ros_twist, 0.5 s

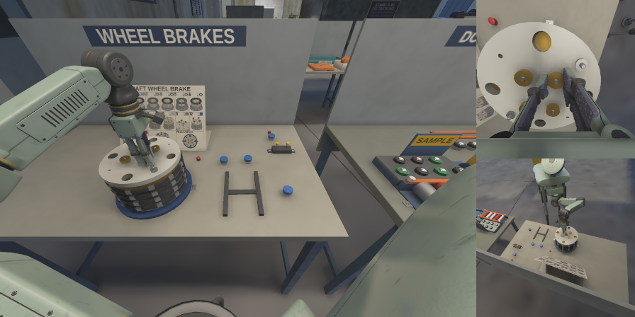R 717 -45 178, 0 1 -100, -87 49 1, 27. Base. Head -34 40. Camera 226 -48 510, 63 -43 -64, -56 -83 0

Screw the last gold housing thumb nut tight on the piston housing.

twist: {linear: {x: -0.002, y: 0.000, z: -0.002}, angular: {x: -0.01, y: 0.01, z: -2.09}}
gripper: {position: 0.017}
cmd_vel: {linear: {x: 0.000, y: 0.000}, angular: {z: 0.000}}
head: {pan: 0.00, tilt: 0.00}
